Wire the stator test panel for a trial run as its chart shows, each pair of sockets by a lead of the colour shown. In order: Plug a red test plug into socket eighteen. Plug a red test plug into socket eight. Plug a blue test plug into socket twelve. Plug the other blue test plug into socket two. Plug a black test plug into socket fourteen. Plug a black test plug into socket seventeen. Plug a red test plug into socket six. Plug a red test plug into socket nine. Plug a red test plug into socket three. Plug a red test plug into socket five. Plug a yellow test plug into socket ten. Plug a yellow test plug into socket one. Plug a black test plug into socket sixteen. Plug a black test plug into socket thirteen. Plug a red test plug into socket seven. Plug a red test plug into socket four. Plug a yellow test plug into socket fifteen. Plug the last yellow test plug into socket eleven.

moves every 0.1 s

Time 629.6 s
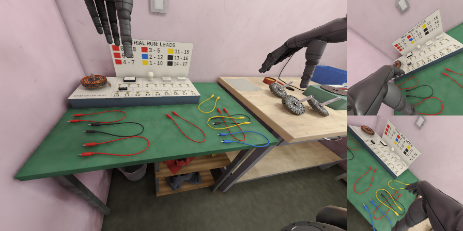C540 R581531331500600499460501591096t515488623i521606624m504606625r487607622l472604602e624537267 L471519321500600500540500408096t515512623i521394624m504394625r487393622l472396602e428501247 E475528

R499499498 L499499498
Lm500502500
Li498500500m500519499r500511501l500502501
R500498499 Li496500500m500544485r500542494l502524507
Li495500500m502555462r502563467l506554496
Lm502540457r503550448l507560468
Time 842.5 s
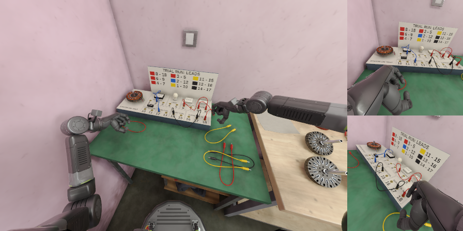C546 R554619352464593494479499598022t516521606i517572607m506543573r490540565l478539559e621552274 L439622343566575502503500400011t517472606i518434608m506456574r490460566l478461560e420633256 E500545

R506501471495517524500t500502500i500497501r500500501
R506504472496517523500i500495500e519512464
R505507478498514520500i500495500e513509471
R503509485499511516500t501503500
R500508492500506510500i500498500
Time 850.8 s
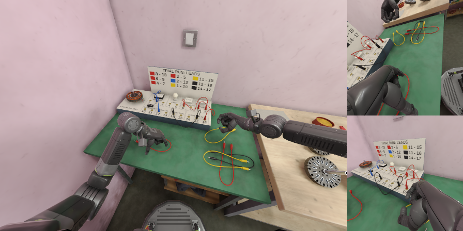C546 R555623342433574503504500600012t517528607i517566607m506543574r490540566l479539559e629558258 L475639321494598481413486453064t515507624i515400625m506456574r490460566l478461560e421629267 E500545

L499469500t500489499i500513495e477479524
L499480499t500489496i500513490e486486515
L499491499t500490490i501512483
L499498499t501488483i502510487
Lt501491486i502510493
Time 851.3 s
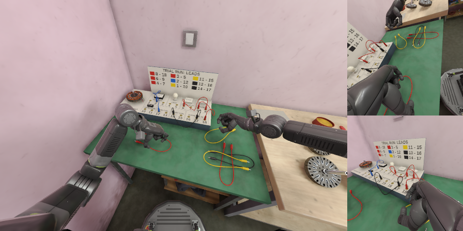C546 R555623342433574503504500600012t517528607i517566607m506543574r490540566l479539559e629558257 L476630321494598481413486453034t516489615i516422609m506456574r490460566l478461560e415623273 E500545

Lt501489492i501510499
Lt501489497i500505500
Lt501489499i500505500
Lt499499499i500503499m500500499
Lt499506500i500501500m500500499
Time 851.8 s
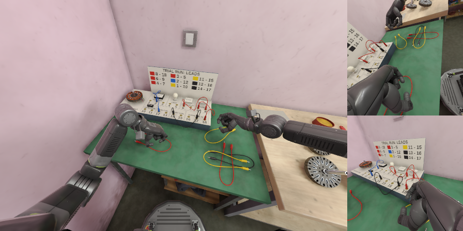C546 R555623342433574503504500600012t517528607i517566607m506543574r490540566l479539559e629558257 L475630321494598481413486453014t517474606i517433608m506456574r490460566l478461560e415623273 E500545

Lt500502500i500502500m500500501
Lt501497500m500500501
hold
Lt500496500
L497499500500499499500t501492497i502509496m500500498r500500498l501500499
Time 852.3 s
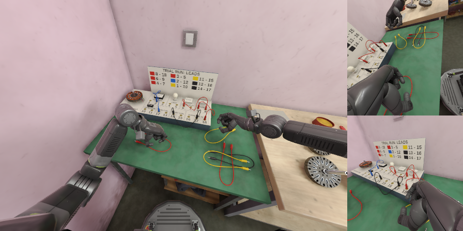C546 R555623342433574503504500600012t517528607i517566607m506543574r490540566l479539559e629558257 L475630321494598481413486453013t517474606i517434608m506457574r490460566l478461560e415623273 E500545

L490498504498493497500t500498500i500500501m500500499r500500499l501500500e489496499
L482496509495487495500t500496499i500504499l500500499e480493497
L473493514493480492500t500502502i499495502m500500501r500500501l500500501e479494493
L469491516492476490500t500502501e484499489
L466491516492473488500e488503485
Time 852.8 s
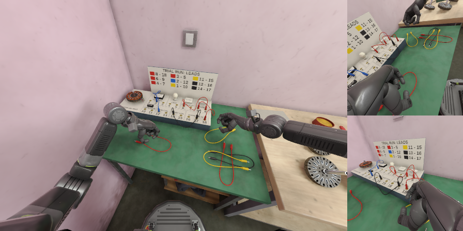C546 R555623342433574503504500600012t517528607i517566607m506543574r490540566l479539559e629558257 L467628326510596473426489434010t517471606i518435608m506457574r490460566l479461560e407622271 E500545

L466491516493473487500i500499500
L466490517495473487500
L466491517496473487500
L466491517497473486500
L466492517498473486500
